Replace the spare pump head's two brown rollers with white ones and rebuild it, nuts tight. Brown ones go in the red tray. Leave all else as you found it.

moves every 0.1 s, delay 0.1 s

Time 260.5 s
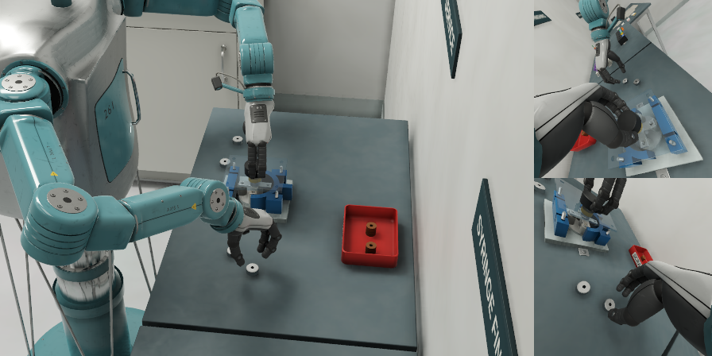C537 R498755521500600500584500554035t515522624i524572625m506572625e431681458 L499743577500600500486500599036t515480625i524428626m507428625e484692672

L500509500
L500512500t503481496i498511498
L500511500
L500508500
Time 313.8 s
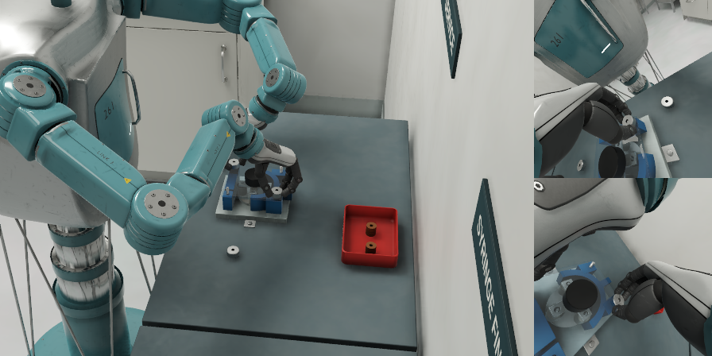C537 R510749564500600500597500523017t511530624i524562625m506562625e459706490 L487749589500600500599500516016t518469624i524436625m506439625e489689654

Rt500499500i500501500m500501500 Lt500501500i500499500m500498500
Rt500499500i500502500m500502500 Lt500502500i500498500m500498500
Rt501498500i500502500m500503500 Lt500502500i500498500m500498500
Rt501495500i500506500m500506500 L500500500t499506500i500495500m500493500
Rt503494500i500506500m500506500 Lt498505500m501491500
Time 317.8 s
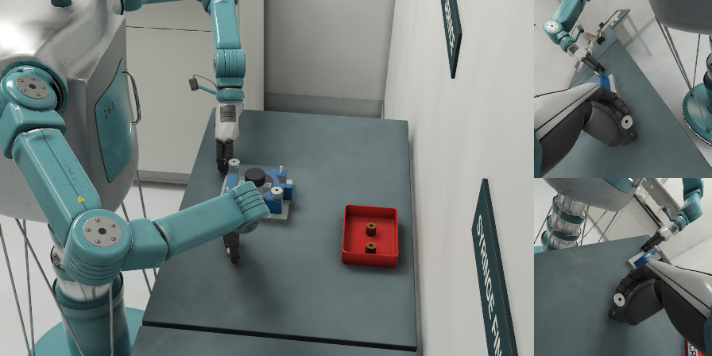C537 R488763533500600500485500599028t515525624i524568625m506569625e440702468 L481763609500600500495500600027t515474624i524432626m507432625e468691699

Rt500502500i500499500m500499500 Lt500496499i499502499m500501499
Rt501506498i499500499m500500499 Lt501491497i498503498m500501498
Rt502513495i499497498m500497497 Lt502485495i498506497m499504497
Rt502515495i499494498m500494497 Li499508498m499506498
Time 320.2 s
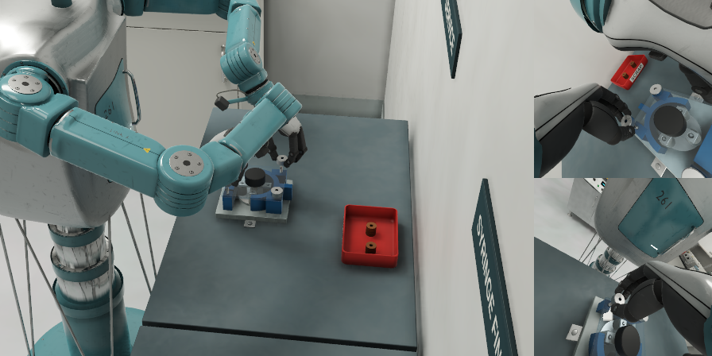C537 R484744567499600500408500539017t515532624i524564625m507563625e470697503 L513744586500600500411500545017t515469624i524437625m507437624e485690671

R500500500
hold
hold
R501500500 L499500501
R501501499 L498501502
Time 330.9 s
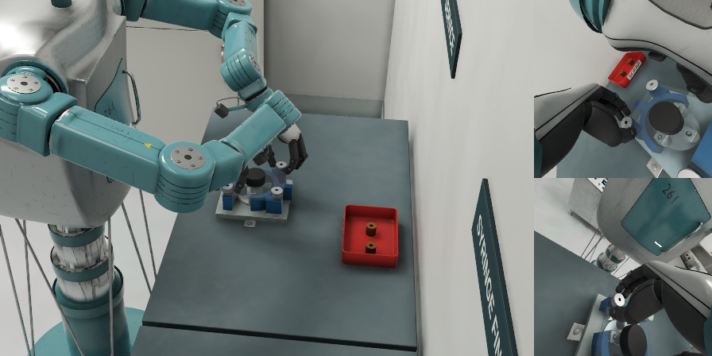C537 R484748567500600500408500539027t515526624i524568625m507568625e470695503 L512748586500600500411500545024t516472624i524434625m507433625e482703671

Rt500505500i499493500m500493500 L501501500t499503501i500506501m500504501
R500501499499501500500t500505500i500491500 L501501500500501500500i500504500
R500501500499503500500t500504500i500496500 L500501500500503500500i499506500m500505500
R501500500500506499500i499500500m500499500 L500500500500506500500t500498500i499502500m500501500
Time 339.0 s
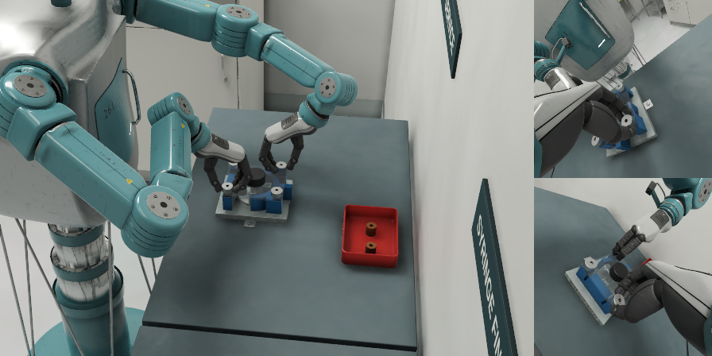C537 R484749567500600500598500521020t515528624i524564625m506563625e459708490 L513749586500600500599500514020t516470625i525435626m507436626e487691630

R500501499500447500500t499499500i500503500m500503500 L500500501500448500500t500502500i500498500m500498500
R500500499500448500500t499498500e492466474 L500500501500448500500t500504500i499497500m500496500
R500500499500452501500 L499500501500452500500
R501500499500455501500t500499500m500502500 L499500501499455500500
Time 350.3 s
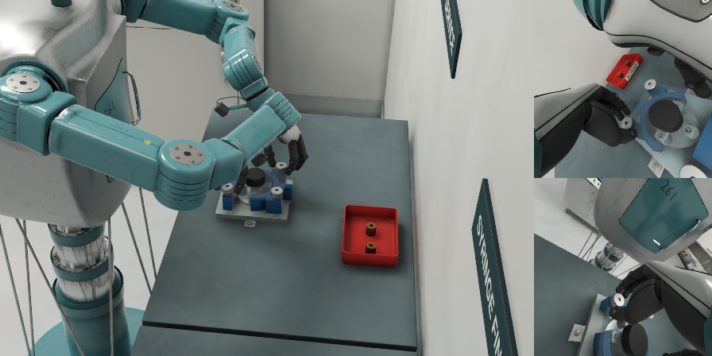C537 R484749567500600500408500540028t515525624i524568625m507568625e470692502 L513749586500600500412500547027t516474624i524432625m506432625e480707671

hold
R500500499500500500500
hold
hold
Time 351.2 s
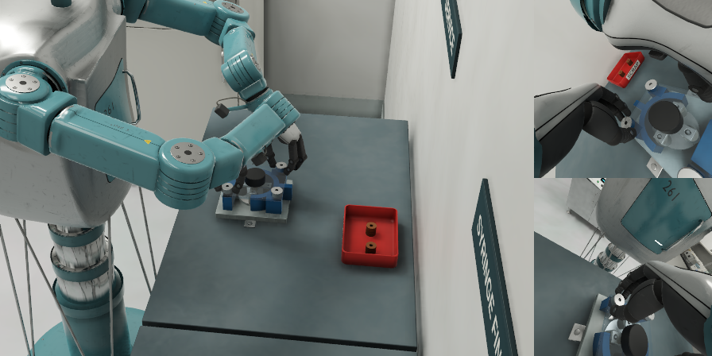C537 R484749567500600500409501541021t515529624i524564626m507565626e470692502 L512749586499600500412500547021t515472625i524436625m507436625e480707670

R500500500500530500500t501506498i499497499m500497498e489500475 L500500500500530500500t500498500i500501500m500501500
R501500499500540500500t502513496i499494498m499494497 L499500500500540500500t500490498i499501499m500501499
R500500500501545500500t502517494i499492497m499492496 L499501501500545500500t501484496i499504498m499503498
R500500500501547500500t502515495e479496465 L501500501500547500500t501484495i499506498m499506497
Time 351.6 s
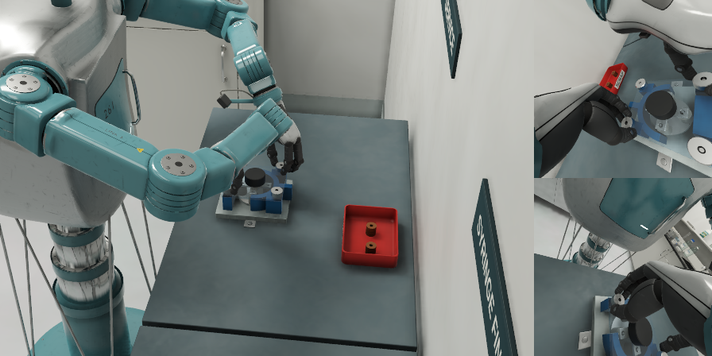C537 R484749567500600499431501572018t515531624i524563626m507564625e466693493 L512749586500600501436499577019t516472625i524438625m507438625e479703675

R500499500501546500500t502516495i499491497m500492497 L501499500500547500500t501484496i499508498m499507497
R500499500501546500500 L501499499499546500500t500485495m500507497
R500499500501545500500 L501500499499545500500i498508497
R500499500501543501500i498492498e487502486 L501500499500544500500t499485495
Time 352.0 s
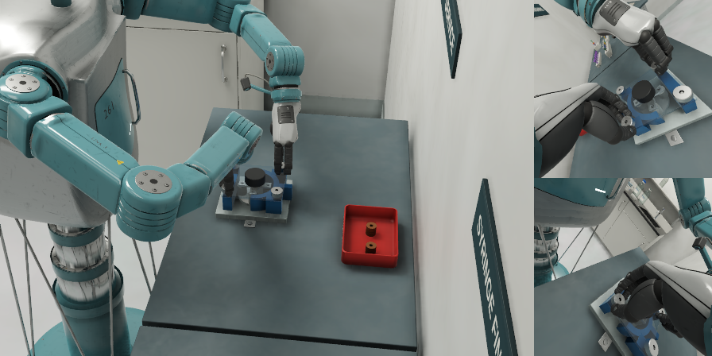C537 R484749567501600499492501600017t515531624i525563625m506563625e458690480 L513749586500600501498499600016t517470624i524438625m506438625e482699673

R500500500500543501500 L501499499500544500500
R500500500500545500500 L501499499500546500500
R500499500500547500500 L501499499501547500500
R500499500501551500500 L500500499501551500500e508483442
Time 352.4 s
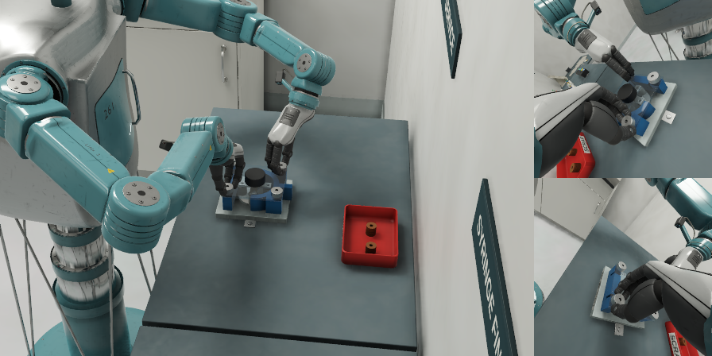C537 R484749567500600499553501585017t515531624i524563625m507563625e454694476 L513749586500600500559500581017t517469624i524437625m506438625e486699659

R501500500500555500500 L501499499501555500500t498486496
R501499500500551499500 L501499499501550500500
R501499500500541499500 L500499499501541500500e492485450
R501499500500525500500 L500499500501525500500t497487496i499510497
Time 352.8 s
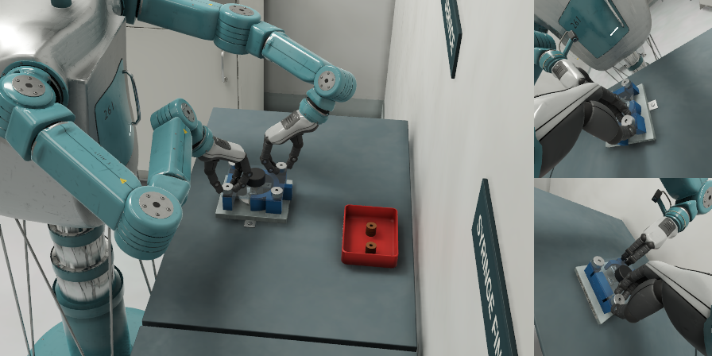C537 R484749567500600500596500527017t515531624i524563625m507563625e458705486 L513749586499600500598501521016t517469624i524436625m506438625e488693634

R501499500499510500500 L500499500501510499500
hold
hold
Rt502513496i499493498m500494498 L500499499501500500500t498490497i498508498m500506498
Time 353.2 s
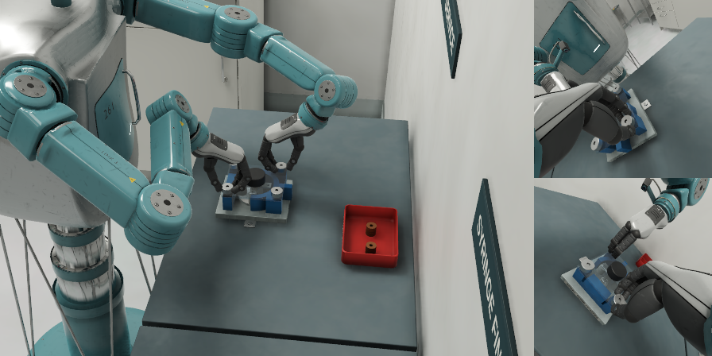C537 R484749567500600500600500506017t515531624i524562625m507563625e460708492 L513749586500600499600500499016t516469624i525437625m506437625e486690627

R501499500500497500500t501505499i499497499m500498499 L500499499501497500500t500496499i499503499m500503499
R501499500500484500500t500499500i500501500m500501500 L500499499501485500500t500501500i500499500m500499500
R500499500499470500500t500499500i500502500 L500500500501471500500t500501500i500499500e507503534
R500500499499456500500t500499500i500502500m500502500e486475466 L500500500501456500500t500502500i500499500m500499500
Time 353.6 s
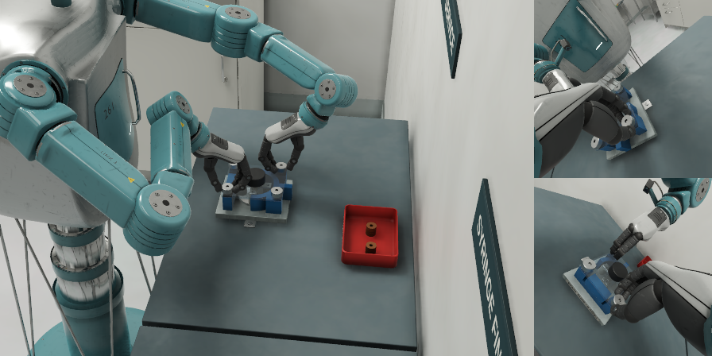C537 R484749567500600500599500515019t515529624i524563625m507563625e459707490 L513749586500600500600500508018t516469624i525436625m507436625e487691630

R500501499500447501500t499499500i500503500m500503500 L500500501501447500500t500502500i500498500m500498500
R500501499500448501500t499498500i500503500m500504500e491466474 L499499501500447500500t500503500m500497500
R500500500500452501500i500503500m500503500 L499500501500451500500t500502500
R500500499500455501500t500498500 L499500501500455501500
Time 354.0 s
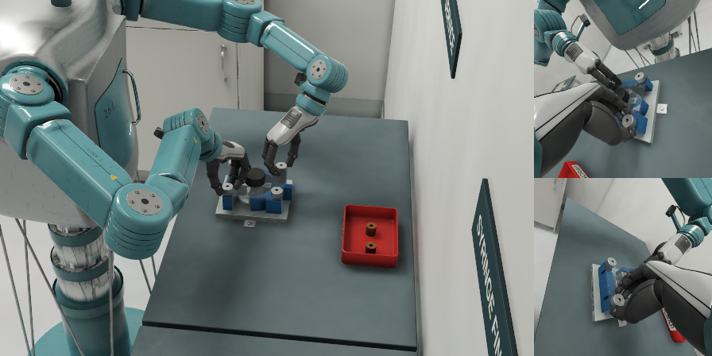C537 R484749567500600499566501575024t515527624i524566625m507567625e455696477 L513749586501600501572499570023t516472624i525433626m506434625e488693653

R501500499501457500500 L499500501500457501500t500501500i499499500e492498539
R501500500501458500500 L498500500500458500500m500499500
R501500500500458500500 L499500500499458499500t500502501
R500500500500458501500e513511519 L499500500499458500500
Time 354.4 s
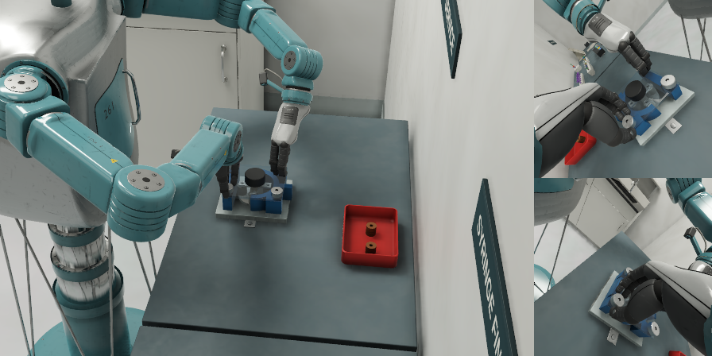C537 R484749567501600499509501600027t515526624i524568625m507568625e457687478 L513749586500600502515499599026t515473624i524432626m506432625e485693670

R499500500500458501500 L499500500499459501500t500501500e493505514
R499500501500455500500 L498500499500456500500e490530506
R500500501500451500500 L500501499500451500500e488544496
R500500501500452500500 L502499500500451499500
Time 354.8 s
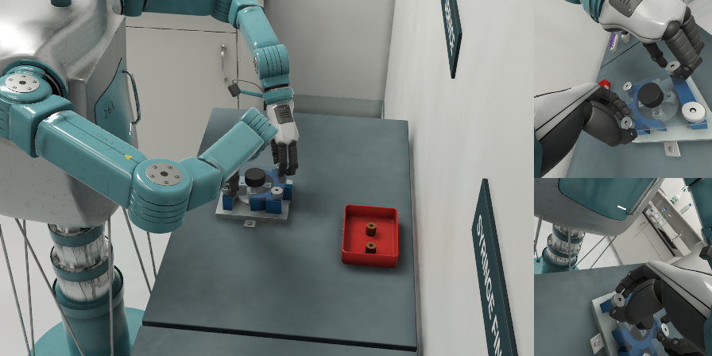C537 R484749567500600500449500586027t515526624i524568625m507568625e464691488 L512749586499600501456499590028t515475624i524432625m506432625e481696677

R500500500500458500500 L502499500500457499500
R500500500500470500500 L501499500500469499500
R501500500500486499500 L500500500500485500500
R501500500499496499500
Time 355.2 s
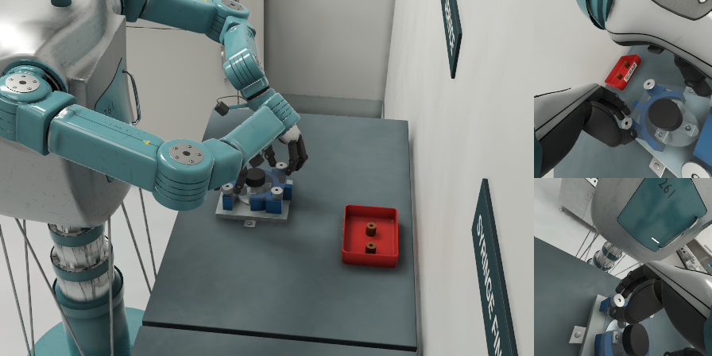C537 R484749567499600500409499542027t515526624i524568625m507568625e470692502 L513749586500600500413500549028t515475624i524432625m506432625e480706671

hold
hold
R500500499500501500500t500503500i500497500m500498500 Lt500498500i500503500m500503500
R500500499500502500500t500505500i500495500m500495500 L500501500500501500500t500492500i500505500m500505500
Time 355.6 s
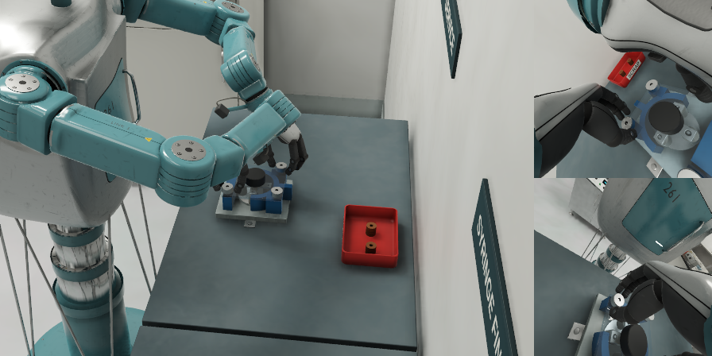C537 R484749567500600500408500538027t515526624i524568625m507568625e471692503 L513749586500600500411500545028t515475624i524432625m506432625e480707670

R500500500500503500500t500505500i500495500 L500500500500502500500t500490500i500505500m500505500
R500500500500506500500t500505500i500495500m500495500 L501500500500506500500t500501500i500506500m500506500
R500501500500517500500t500501500i500499500m500499500e494499485 L501500500500517500500t500499500i500503500m500501500
R500501500500529500500t501507498i499497499m500497499 L501501500500529500500t500492498i499503499m500503498
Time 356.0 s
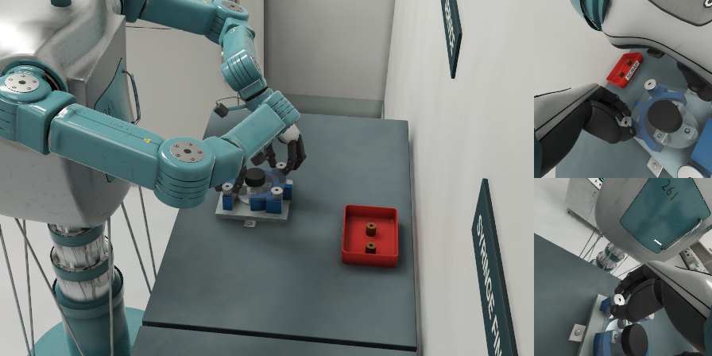C537 R484749567500600499410500543019t515529625i524563626m507564626e470692502 L512749586500600500413500549020t515471625i524437626m507436626e480706671

R500500500501539500500t502513496i498494498m499494497 L500501500500539500500t500484495i499504498m500505497
R500500500501544500500t502517494i498492497m499492496e481499464 L501500501500544500500t500480494i499506498m499507497e503481511
R500500500500546500500t502516495 L501500501500546500500
R500500500500546500500t502517495i499491497m500492497 L502500500499546500500i499507498
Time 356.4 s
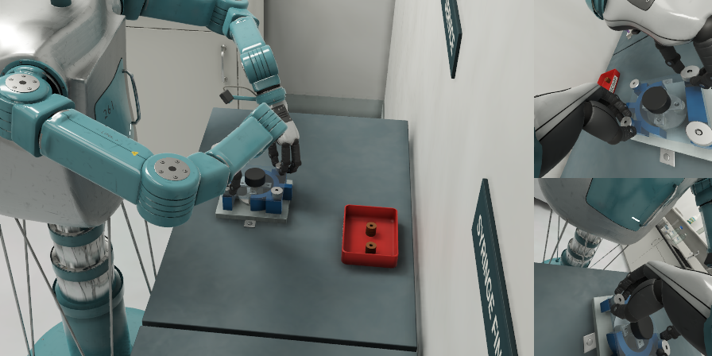C537 R484749567500600499444501583017t515531624i524563625m506563625e464692489 L512749586500600501449499586017t517470624i524438625m506437625e480701676

R501500500501546500500t502516495 L502499500499546501500
R501499500501544500500 L502499499499545500500
R500499500501542500500 L502500499499543500500
R500500500501542501500 L502500499500542500500t498484495
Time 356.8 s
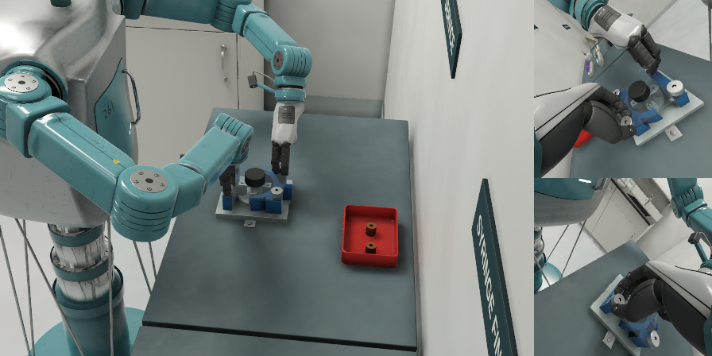C537 R484749567501600499506501600017t515531624i524562625m506563625e457689478 L512749586500600501513499599017t517469624i524438625m506437625e483699671

R500500500501543501500 L502499499500543500500
R501500500500544500500 L502499499500545500500
R501500500500548500500 L501500498500548500500e508486445
R501500500500554500500 L501500498500553500500
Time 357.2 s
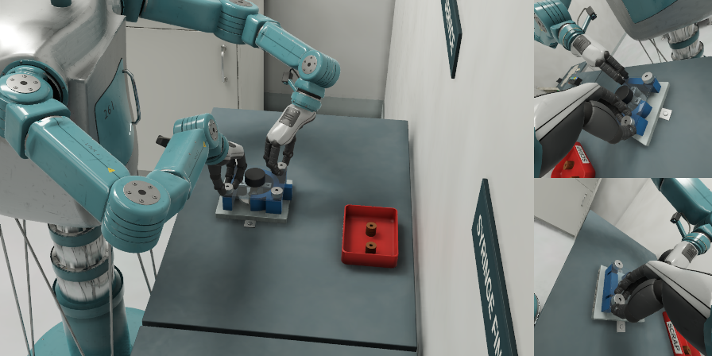C537 R484749567500600499563501578017t514531624i524562625m506563625e455693477 L513749586500600500569500573016t517469624i524437626m506437625e487698655

R501499500500553499500 L501499498500552500500t496485495i498508497
R501499500500545499500 L500499498500545500500e495484445
R501499499500530500500t506516495i498492498 L500499498501530500500
R501499499499514500500
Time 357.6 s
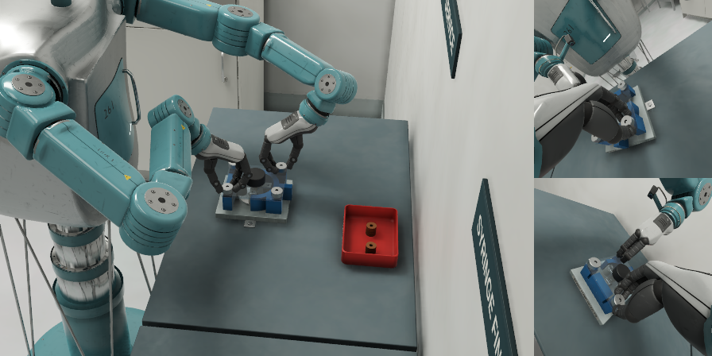C537 R484749567500600500598500518017t511531624i525561625m507564625e459705489 L513749586499600499599501510017t517469624i524437625m506437625e487692631

L500499499501504500500
Rt508517495 L500499499
R501500500500500500500
hold
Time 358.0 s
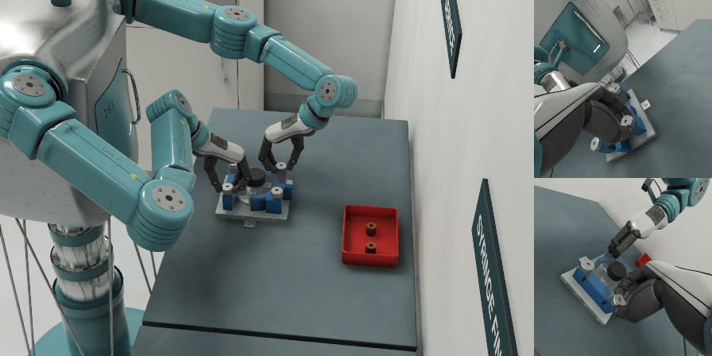C537 R484749567500600500600500505016t511531624i525562625m507563625e461707492 L513749586499600500600501499017t516468624i524436625m505437625e486690626

hold
Rt506512497i498494498m500495498 L500499499500500499500t498490497i499507498m501506498
R501500500500497500500t502504499i500498499m500498499 L500499499500497499500t499497499i500502499m500502499
R501500500500485500500t500499500i500501500m500501500 L500499499500485500500t500501500i500499500m500499500
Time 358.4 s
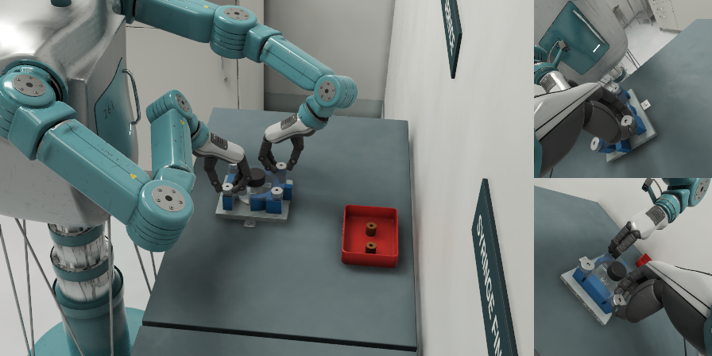C537 R484749567500600500600500506017t512530624i524562625m507563625e461707492 L513749586500600500600500499017t516469624i524436625m506437625e486690626

R500500500500470500500t500499500i500502500m500502500 L500500500500470500500t500501500i500499500m499499500e508503535
R499500500500457501500t500499500i500502500m500503500 L500500500500456500500t500502500i499499500m500498500
R499500499500449501500t500499500i500503500m500503500 L500500501500449500500t500502500i499498500m500497500
R500500499500452500500t500497500i500504500m500503500e490472476 L499500501499452501500t500503500i500497500m500497500
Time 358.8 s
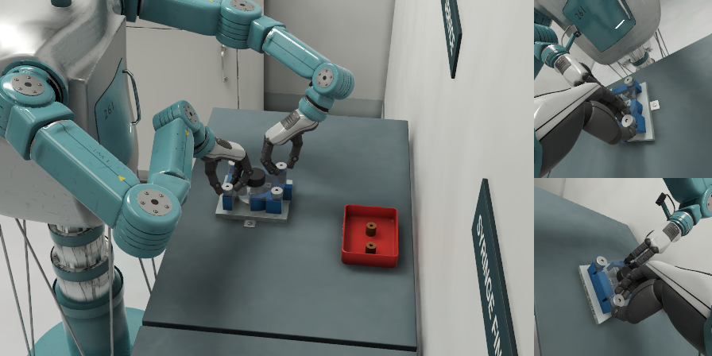C537 R484749567500600499586501552022t511528624i525564625m507565625e457701483 L513749586501600501589499546022t516471624i524434626m506435626e488692640

R500500500501461500500 L499499500499461501500
R501499500501477500500t501498500i500502500 L499500500499477501500t500502500i500499500m500499500e498500525
Rt502499500 L500500500
Rt503500500i499501500 L500500500500499500500t500501500m501499500
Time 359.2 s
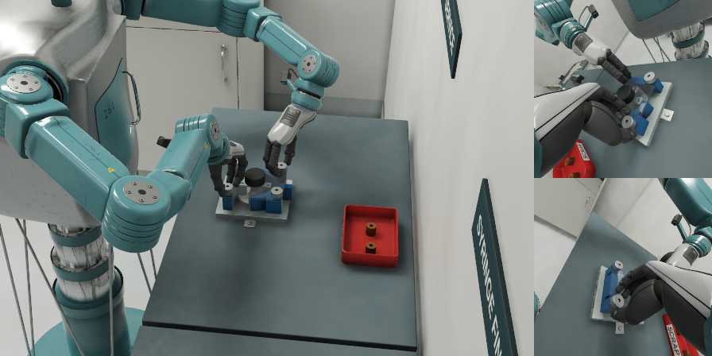C537 R484749567501600500553500585027t512525624i525568625m507568625e454692476 L513749586500600500559500581027t515473624i524431626m505432626e487694659

Rm500501500
hold
Rt501505500i500494500m500495500 L500500500t500496500i500506500m500506500
R499500500500501500500i500490500m500490500 L500500500500501500500
R500500500500502500500t501505500i500495500m500496500 L500500500500502500500t500496500i500506499m500506499
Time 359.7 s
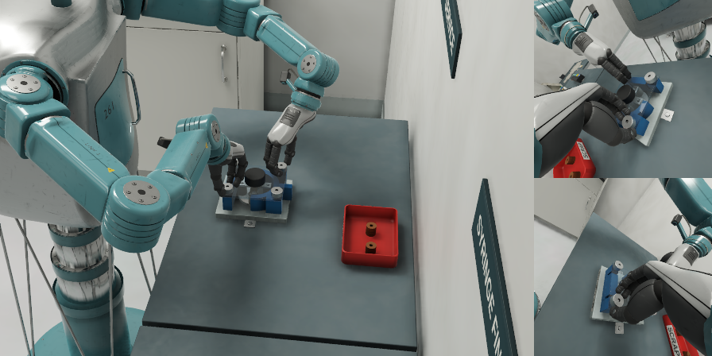C537 R484749567500600500553500585023t515528624i524565626m507566625e454692476 L513749586500600500559500581023t516472624i524434626m506434626e487694659

R500500500500503500500t501500500 L500500500500503500500t500501500i500502499m500506499
R499501500500510500500t501506499i499497499m499498499 L500500500500511500500t500496499i500504499m500502499
R499501500500523500500t501513497i499494498m499494498 L500500500500523500500t500490497i499506498m500504498
R500501500500536501500t501512497 L501500500500536500500t500488497i499507499
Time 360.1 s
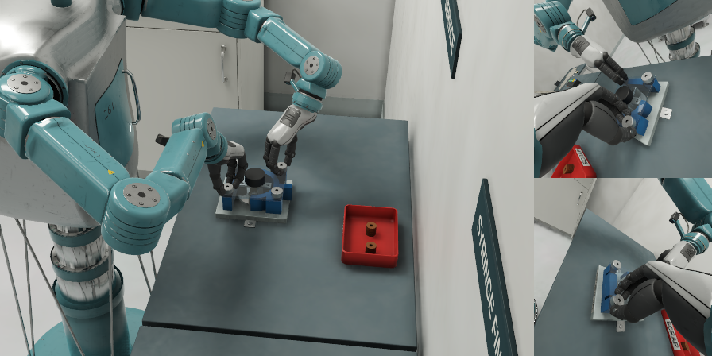C537 R484749567500600500563500578019t514529624i524563626m506563625e454693476 L513749586500600500568500573019t516471624i524436625m506438625e488694657

R501500500500547500500t503512496i499493498m500493497e512523524 L500500500500547500500i499507498m500504498
R501500500500549500500t505514496 L500500500500549500500
R500500500500544499500t506515495i498492497m500493497 L500500501501543499500t500488497i499509498m500504499
R500499500500531499500 L500499502501530499500t499487496i499510497m500504498
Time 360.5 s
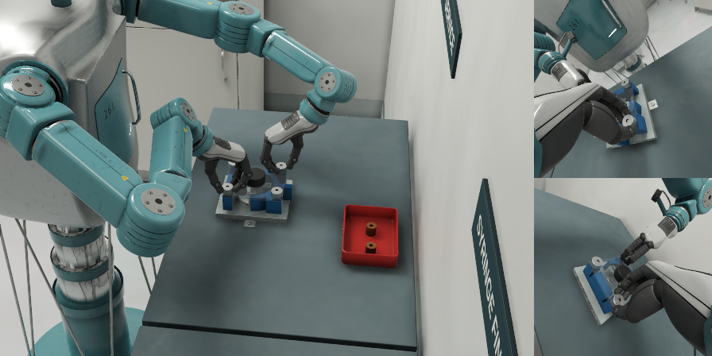C537 R484749567500600500597500525016t511531624i524562625m507563625e458702485 L513749585499600500598501518017t517469624i524436626m506440624e488692635

Rt508515496 L500499502500514500500t498485495i498511496m500505498
R500500501499504500500t509514496 L501500501500504500500i498510497
hold
Lt497486495
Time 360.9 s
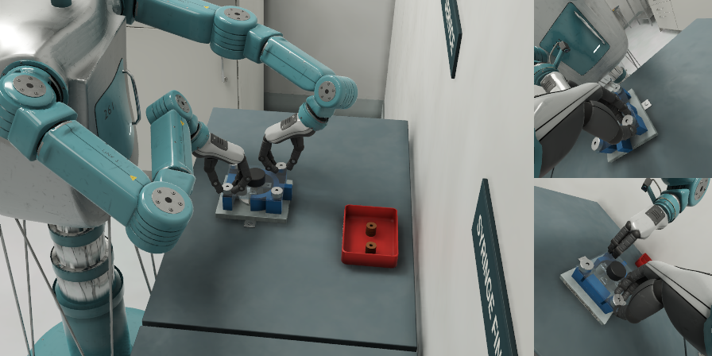C537 R484749567500600500600500505015t510532623i524562625m506562625e460707492 L513749586499600500600501498016t518469624i524436626m506439625e486690626

Rt508511497i499494498m500495498 Lt497490497i499508498m500504499
Rt503504499i499498499m500498499 L500500501500499500500t499497499i500503499m500501499
Rt500499500i500501500m500501500 L501500501500496500500t500501500i500499500m500499500
Rt500499500i500501500m500501500 L501500501500484499500t500501500
R500498501t501498500i500502500m500502500 L501500501500470499500t500502500i500498500m500498500e508503538
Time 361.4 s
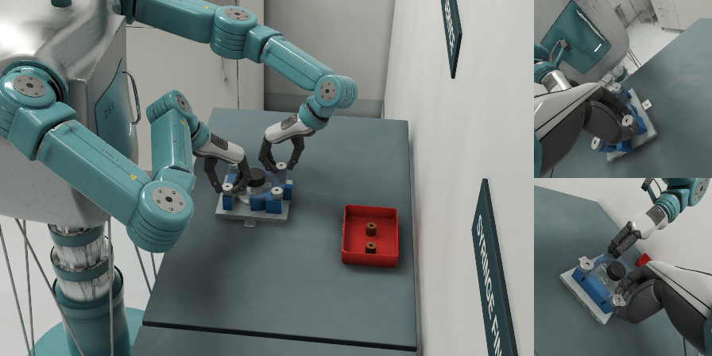C537 R484749567500600500600500505018t509530623i524563625m507563625e461707492 L513749586499600501600500503019t519470624i524435626m506438625e486690626

R500492501t501498500i500502500m500502500 L500500502500456500500t500502500i500498500m500498500
R500484500500499500500t502494500i500506500m500506500e505489499 L500500501500448500500t500503500i500497500m500498500
R501470496500497500500t503490500i500510500m500511500e505480494 L500500500499451500500t500501500m500498500
R502459490500492501500t504491500e502473485 L499499500498460500500
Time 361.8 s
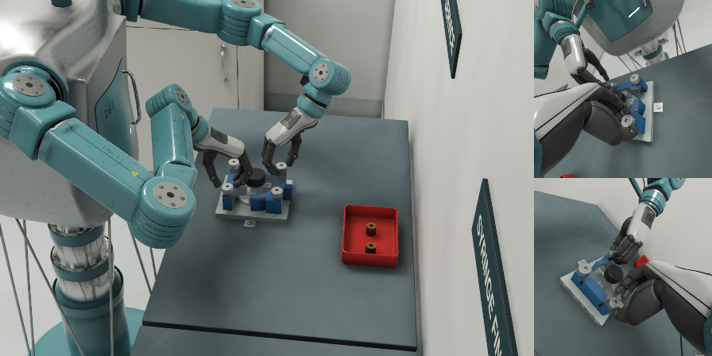C537 R484744567500600500600500506027t511526623i524568625m507568625e462705493 L513749586500600502580499561024t518473624i524432626m506435625e489693646

R504459477500481501500t503495501 L499499499498476501500
R507467464499470501500t502498501 L500499499499491501500t498501500m500498500
R508479456500463500500
R508490455500461500500t501500500 Lt498502500i500500499
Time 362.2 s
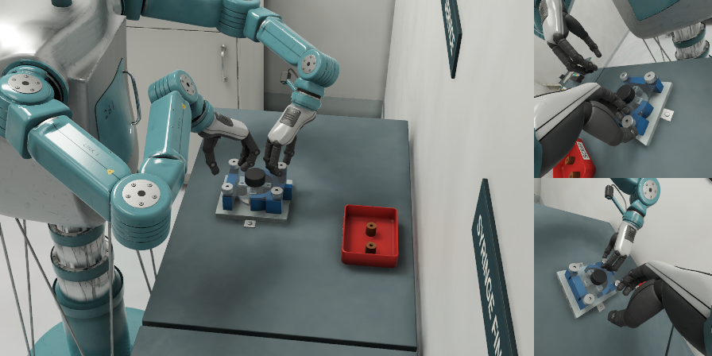C537 R486728556499600499592501538042t514519624i524575625m507575625e456693478 L513749586500600500559500581026t517473624i524431626m506433625e487694659

R508497456500462500500e450481461 Lt498501500
R509499457500463500500e461483474 L500500501
R509500459501465500500
R508500462501466500500 Lm501500500
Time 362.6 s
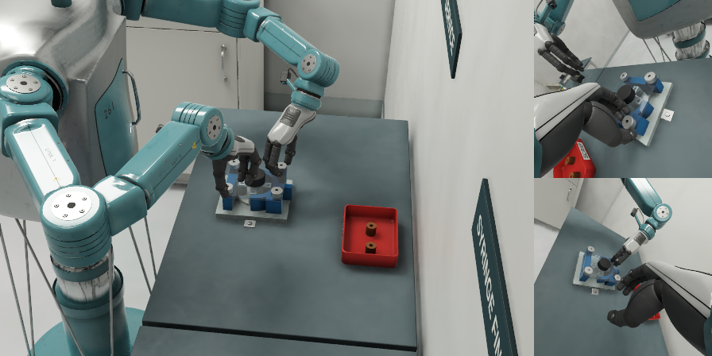C537 R490727537500600499559501581041t515519624i524575625m507575625e436685461 L513749586500600500559500581027t515474624i524431625m506432625e487695659

R505502472500473499500
R502506484500484499500
R501507493500492500500
R500504497
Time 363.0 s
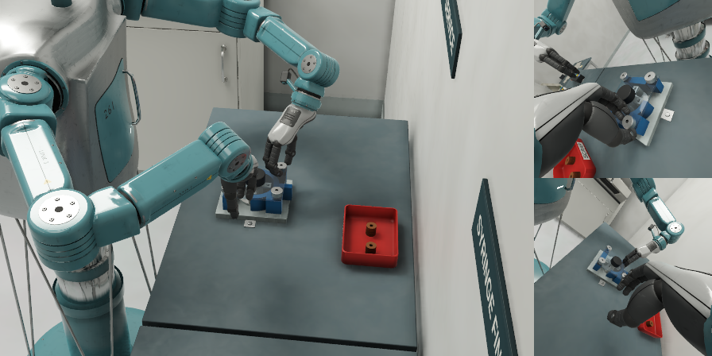C537 R492728527501600501531499595041t515519624i524575625m507575625e432685459 L513749586500600500559500581027t515474624i524431625m507432625e487694659

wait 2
Lt500501500i500499500
Lt500495500i500505500m500505500
L500501500500501500500t500491500i500511500
L500501500500502500500m500505500
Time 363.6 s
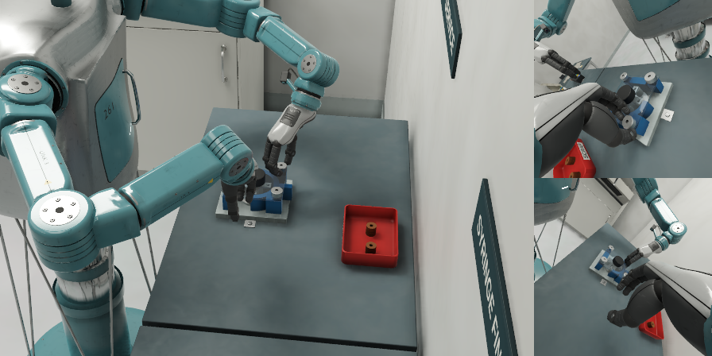C537 R492729527500600500529500596041t515519624i524575625m507575625e432685459 L513749586500600500559500581026t515474624i524432625m507433625e487694659

L500500500500505500500t500503500i499499500m500505500
L500500500500516500500t500499500i499502500m500501500
L500501500500529500500t501492498i499506499m499502499e504494468
L501501500500542500500t501486497i499509498m499505498
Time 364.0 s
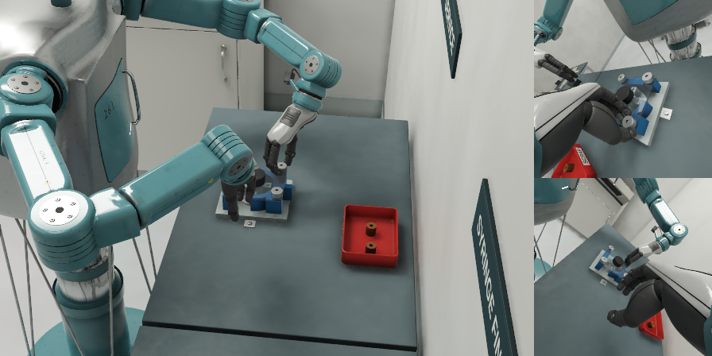C537 R492729527500600500529500596041t515519624i524575625m507575625e432685459 L513749586500600500568500574020t515472625i524436626m507437626e488694655

L501500500500550499500m500505497
L500500500500547499500t499489497i498509497m500505498
L500500501501538500500t497488496i498511496
L500499501501522500500t495486495i498512496
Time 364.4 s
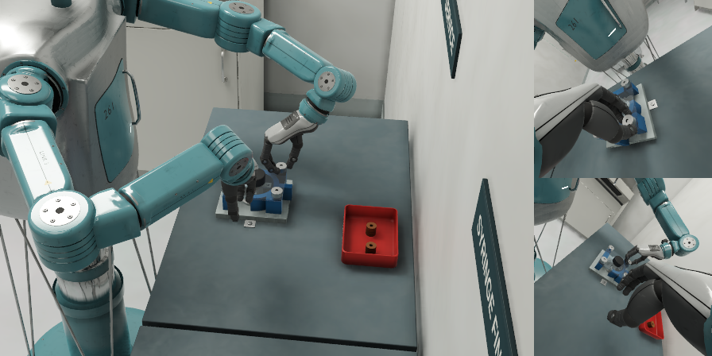C537 R492729527500600500529500596041t515519624i524575625m507575625e432685459 L513749586500600499598500518017t519469624i524436626m506439624e488691634

L500499502t496484495i498513496m500504498
Lm500503499
hold
hold
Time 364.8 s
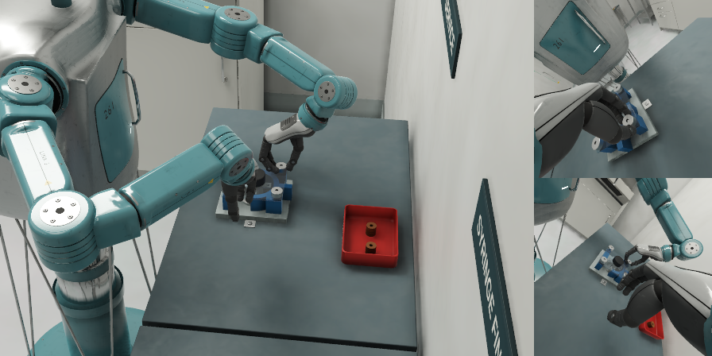C537 R492729527500600500529500596041t515519624i524575625m507575625e432686459 L513749585500600500600500499016t517469624i524436626m505441624e486690627

Lt498492498i499507498m500501499
Lt501500500i500501500m500500499
Lt500501500i500499500m500499500
Lt500501500i500498500m500498500
L501500502t499502500i500498500m500497500
Lt499502500i500497500m500497500
Lt499508500i500493500m501490500
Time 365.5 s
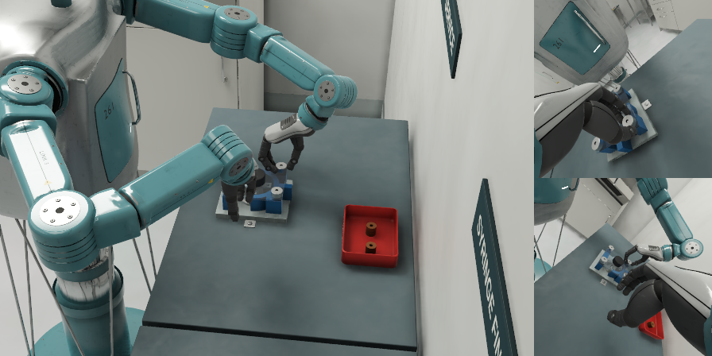C537 R492729527500600500529500596041t515519624i524575625m507575625e432685459 L513749586500600500600500499021t517471625i524433626m505438625e486690627

Lt499509500i500492499m501486500
Lt499508500m501488500
Lt499504500m501495501
Lm500500501
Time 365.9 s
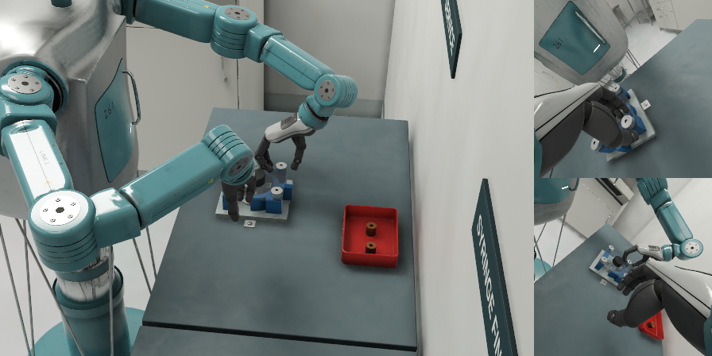C537 R492729527500600500529500596041t515519624i524575625m507575625e432686459 L513749586500600500600500499040t516480625i524425625m506425625e486690627

hold
Li500501500m500501500
hold
L500496500
L500489500
L500476502500498500500
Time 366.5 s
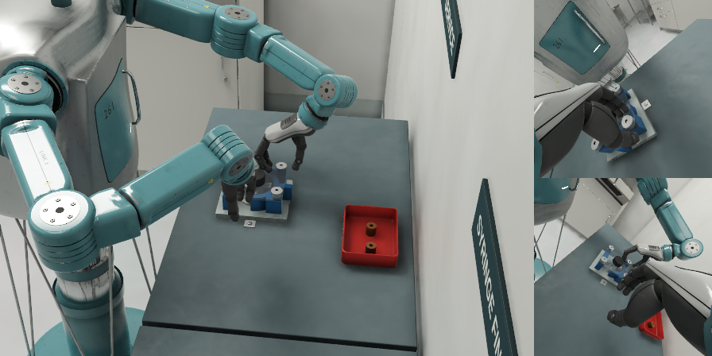C537 R492729527500600500529500596041t515519624i524575625m507575625e432686459 L513748586500600500600500499042t516482625i524425625m506424626e487690627

L499462506500493500500e508481523
L498458515500484500500e510480543
L495463526500471500500e508487565
L494474534500462501500e501496577
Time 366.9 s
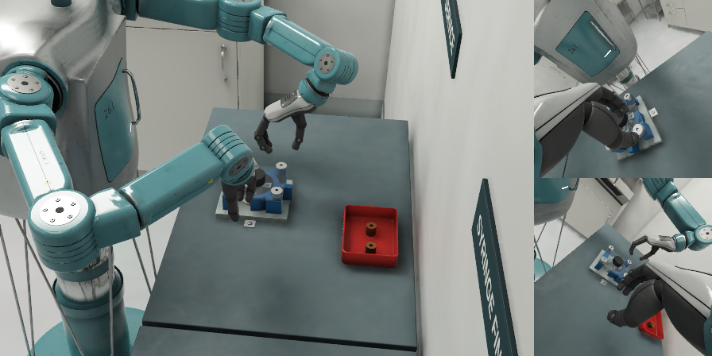C537 R492729527500600500529499596041t515519624i524575625m507575625e432685459 L512734589501600500599499510042t516482625i524425625m506425626e489684637

L493485537499458501500e492500580
L492494537499457501500
L492498536500457501500
L493500536500457501500
